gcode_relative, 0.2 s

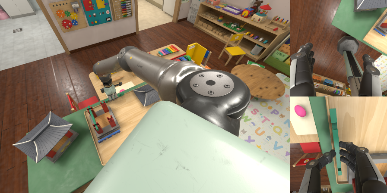R 625 -378 57, 0 1 -100, -92 39 0, 6, tips 0 -15 143, 23 8 146, 0 9 145, -23 9 145. L 404 269 443, 0 0 -100, 0 -100 0, 126, tips 0 76 145, 23 -74 147, 0 -74 147, -23 -74 147. Base. Head -55 53. Camera 99 -60 834, 34 -49 -80, -82 -57 0

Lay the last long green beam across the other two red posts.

T1 G91 G1 X-7.7 Y9.3 Z43.1 A0.0 B0.7 C-7.2 S0.0
